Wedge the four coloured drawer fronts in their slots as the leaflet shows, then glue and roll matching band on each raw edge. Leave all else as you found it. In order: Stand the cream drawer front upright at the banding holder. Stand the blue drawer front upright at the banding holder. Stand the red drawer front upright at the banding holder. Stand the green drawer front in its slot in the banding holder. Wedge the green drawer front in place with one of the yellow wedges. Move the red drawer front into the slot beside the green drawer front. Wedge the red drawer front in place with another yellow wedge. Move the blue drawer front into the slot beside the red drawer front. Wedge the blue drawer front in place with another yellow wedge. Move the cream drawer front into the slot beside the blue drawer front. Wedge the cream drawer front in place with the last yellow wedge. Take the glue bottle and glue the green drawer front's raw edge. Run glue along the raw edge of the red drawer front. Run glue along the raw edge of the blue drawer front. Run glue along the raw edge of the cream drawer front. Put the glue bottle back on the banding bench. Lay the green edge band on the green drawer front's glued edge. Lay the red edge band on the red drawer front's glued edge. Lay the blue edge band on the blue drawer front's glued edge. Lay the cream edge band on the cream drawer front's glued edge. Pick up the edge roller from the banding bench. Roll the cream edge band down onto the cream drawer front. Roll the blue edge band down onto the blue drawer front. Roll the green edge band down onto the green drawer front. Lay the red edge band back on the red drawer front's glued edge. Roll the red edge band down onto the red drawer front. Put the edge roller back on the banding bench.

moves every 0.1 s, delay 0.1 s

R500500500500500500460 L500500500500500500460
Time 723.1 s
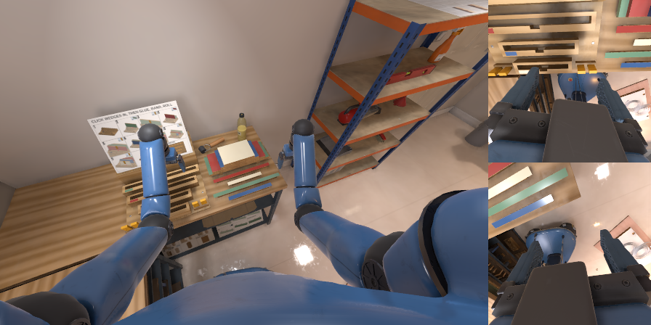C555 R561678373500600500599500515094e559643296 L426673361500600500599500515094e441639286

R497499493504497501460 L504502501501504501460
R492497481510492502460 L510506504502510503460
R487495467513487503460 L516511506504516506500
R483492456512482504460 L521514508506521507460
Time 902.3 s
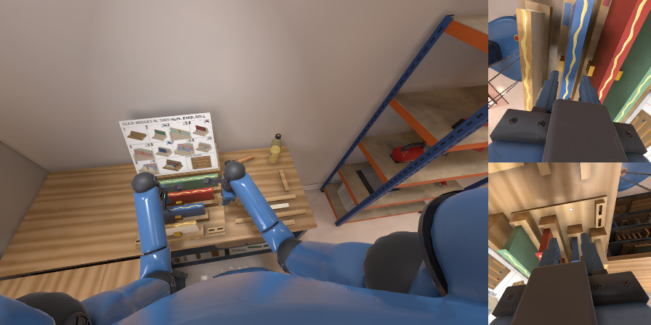C555 R486692335476597499515503401036e544652271 L425693326498600503485496599035e447654250

R546501507 L552501508502500500500
R547501506501500500500 L553501508
R547501506502500500500 L553501508502500500500
R547500507502500500500 L553500508
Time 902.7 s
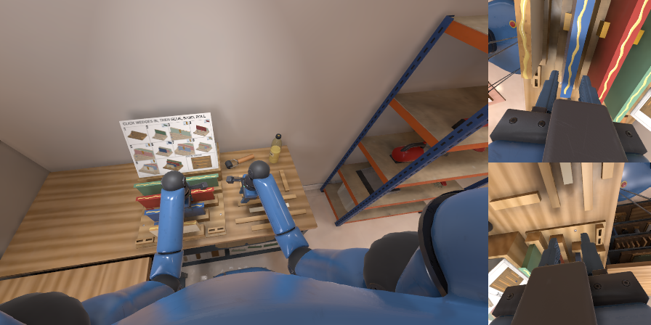C555 R508692338475597502515506401036e552654265 L449693329498600506485494599035e451654249

R546500507502500500500 L553500508502500499500
R546501507 L552501509
R546501506501500501500 L552501508502500499500
R546501507502500501500 L552501508
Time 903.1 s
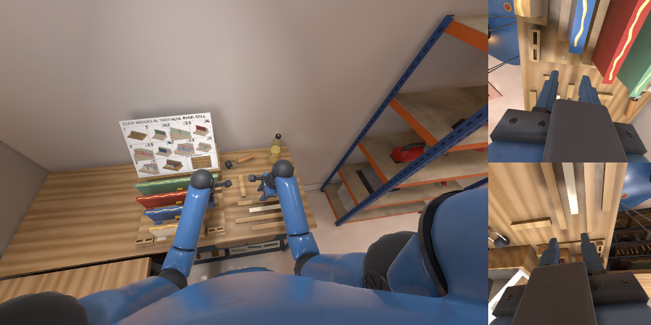C554 R528693341474597504515508401036e556654262 L472694333498600508485492599035e455653252

R546502507 L552502508501500500500
R545508506 L551508508
R543517506 L548516507
R537529505498500499500 L541528506498500499500
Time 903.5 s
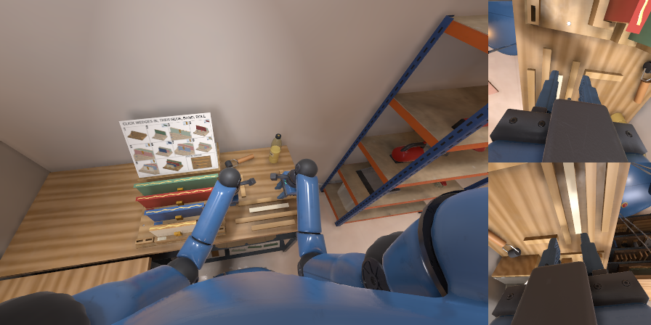C554 R549694344473596506515510402036e559654263 L495696336497599510485490598035e463651260

R529538504496500499500 L532539505497500499500
R521545503495500499500 L522546503496500498500
R515548502495500499500 L515548502495500498500
R510540501496500499500 L509540502495500499500
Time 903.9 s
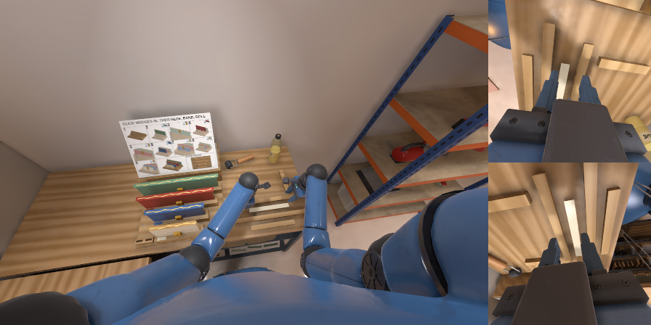C555 R562711346473596501515505401036e561654267 L510712338498600505485495599035e470647267

R507527500497500499500 L506528501497500499500
R504513500 L502515500
R501504499 L500504500500500499500
hold
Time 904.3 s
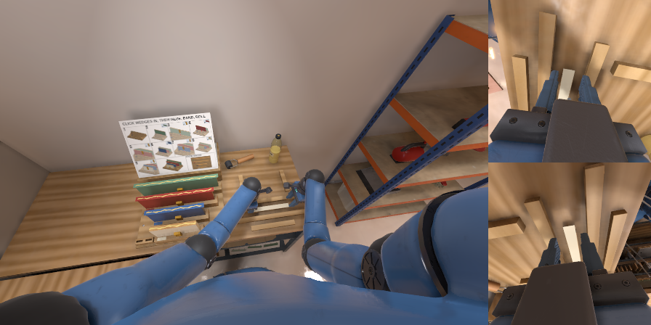C555 R566724346474596496515500401036e563652272 L514725338499600500485500599035e474644272

R499499499
hold
hold
R500500501
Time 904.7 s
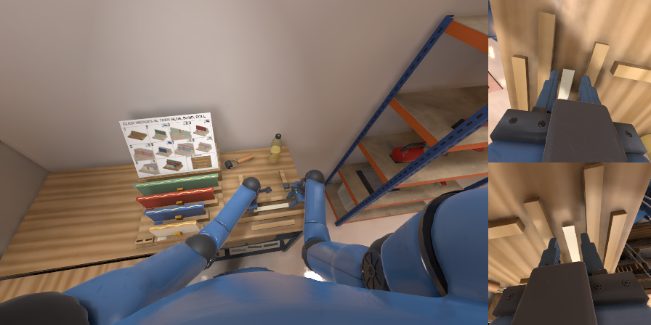C554 R566724346474596496515500401036e563652272 L514725339500600500485500599035e474644273

hold
L500500499
hold
hold
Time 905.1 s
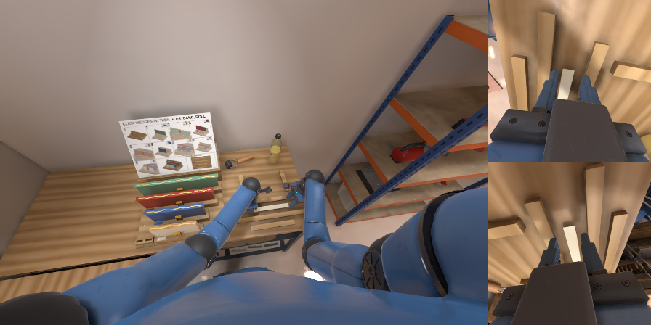C555 R566724346474596496515500401036e563652272 L514725339500600500485500599035e474644273

hold
R500512500500501499500 L500511500
R500523500 L500522499
R500524500 L500523500
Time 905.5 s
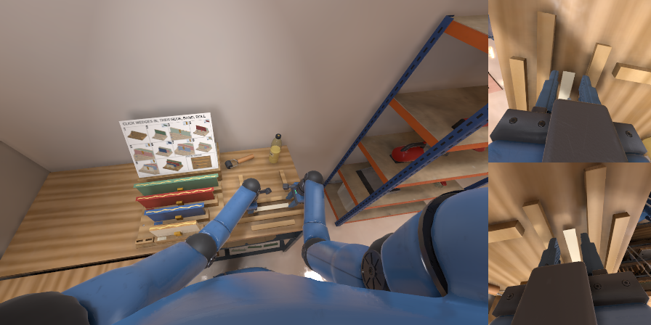C554 R566728346475597496514500401036e563652273 L514729339500600500485500599035e474643274

R500520500500500500497 L500519501500500500497
R500512499 L500512500
R500504500500500500496 L500505500500500500496
L500501499500500500497
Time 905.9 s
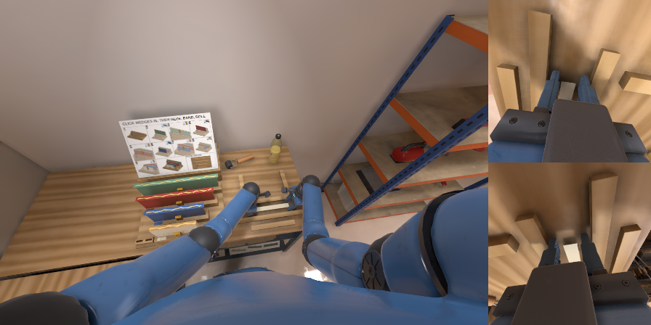C555 R566735346475597496514500401032e563652275 L514736338500600500485500599031e477640278

R499500499500500500497
L500500499500500500497
R500500500500500500497 L500500500
L500500501500500500497
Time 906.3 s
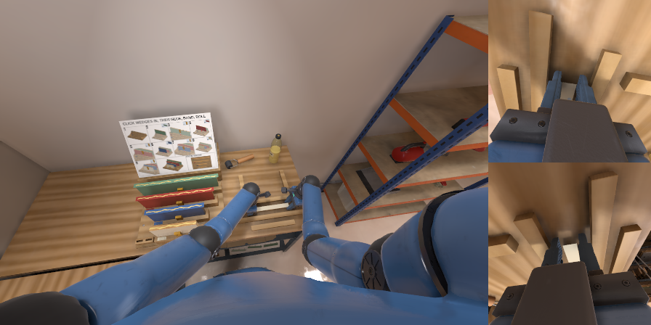C554 R566735346475597496514500401026e563652275 L514736338500600500485500599026e477640278

R500499500500500500497
R500499500 L500499500500500500497
R500500500500500500497
hold
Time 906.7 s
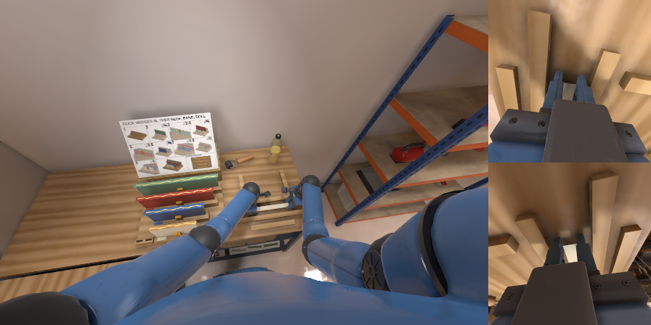C555 R566735346475597496514500401023e563652275 L514736339500600500485500599023e477640278

hold
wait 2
R500486500 L500487500
R500472500 L499472500
R498461498501500501500 L498460498502500500500
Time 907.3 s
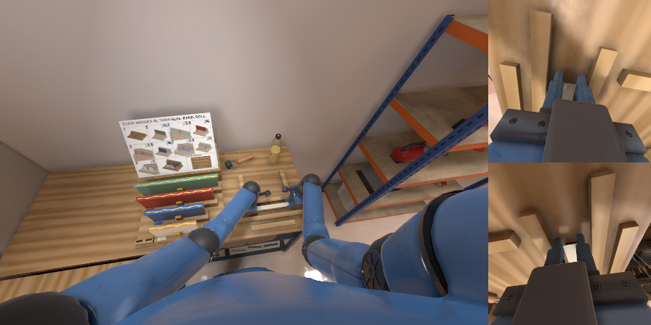C555 R566731346475597496514500401023e563652274 L514732338500600500485500599023e476641276

R495453496503500501500 L496453496503500501500
R494450496505500500500 L494450495504500501500
R492450495505500501500 L493450495505500501500
R487452493504500501500 L488453493505500501500
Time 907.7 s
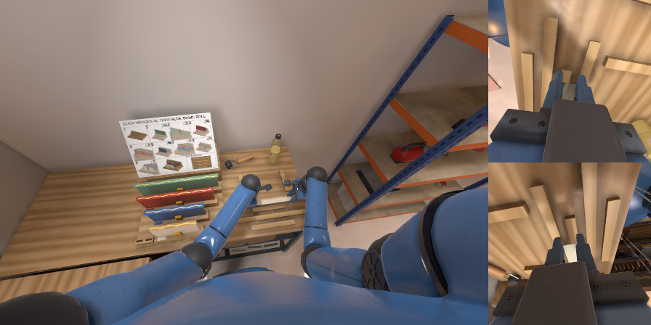C554 R564710345474597502514506401023e561654267 L512711337499600505485495599023e471647268

R480457490504499501500 L480457491505500501500
R469469487503499501500 L469469488
R458481484502500501500 L459481485502500501500
R452490483 L453491483
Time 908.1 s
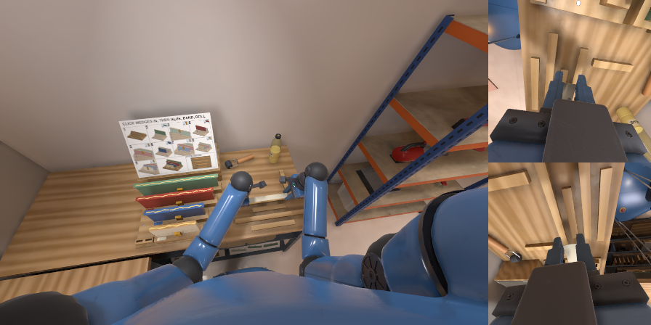C555 R553694340473596507515511402023e559655260 L501695333498599511485488598023e464651259

R451496483 L451497482
R452499483 L451499482
R452500483 L451500483
R452500483 L452500483
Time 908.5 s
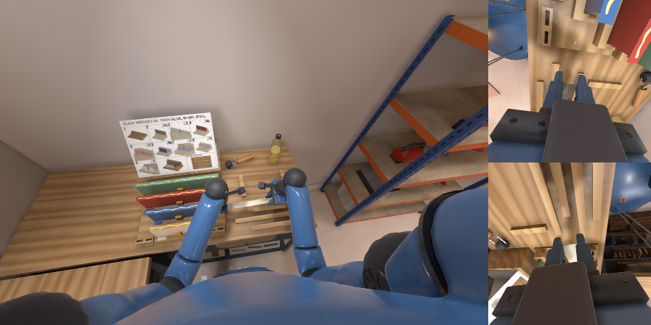C554 R532692333473596508515512402023e558655252 L480693325498599512485487598023e456654247

R453500483 L452500483
R452499484 L451500483
R452499484 L450500483499500500500
R451500484 L450500484
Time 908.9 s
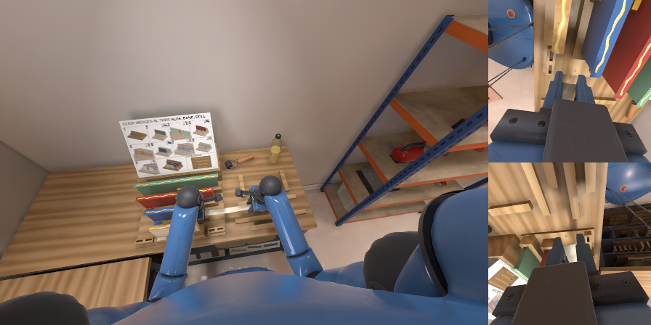C554 R510692326473596508515512402023e558655250 L458693318498599512485488598023e451655235

R451500486499500500500 L451501485498500501500
R451501487497500500500 L450501486498500501500
R451501488497500501500 L450501487497500500500
R451501489496500501500 L449502488496500500500
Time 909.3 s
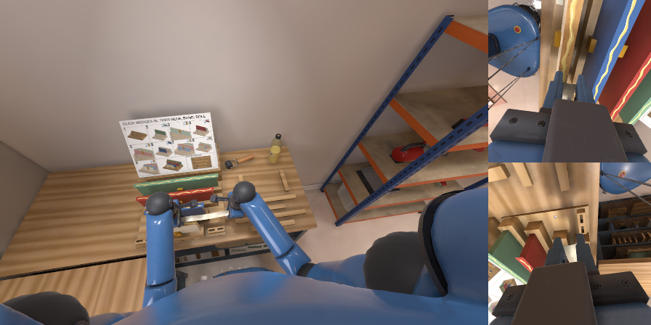C554 R488693319474596505515509402023e554655256 L437693311499600510485490598023e452655230

R451501489496500500500 L449502489496500500500
R450501490496500500500 L449502489496500500500
R452501491496499500500 L450502490495500500500
R461500492496500500500 L459501491496500500500
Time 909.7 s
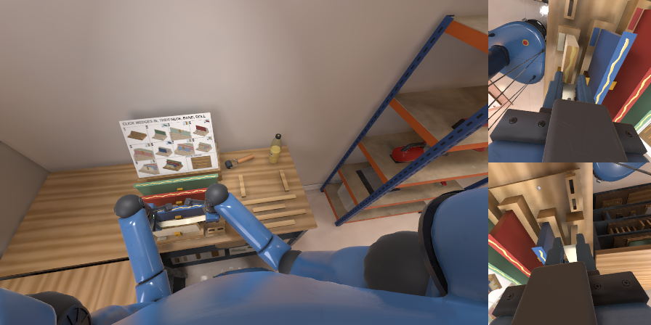C555 R464694314474597499515503401023e540652266 L412694306500600503485497599023e450655237

R473500494497500500500 L471501494497500500500
R486500497 L485500497
hold
hold
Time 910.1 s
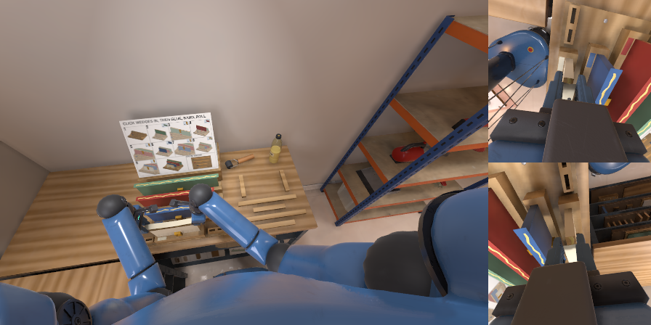C555 R456694312475597496515500401023e535650268 L404694304500600500485500599023e448655240

hold
hold
hold
L499501500
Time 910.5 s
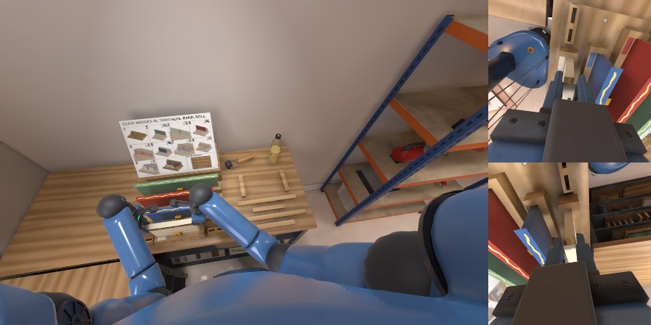C554 R456694312474597496515500401023e535650268 L404694304500600500485500599023e448655240

hold
L500500500
hold
hold
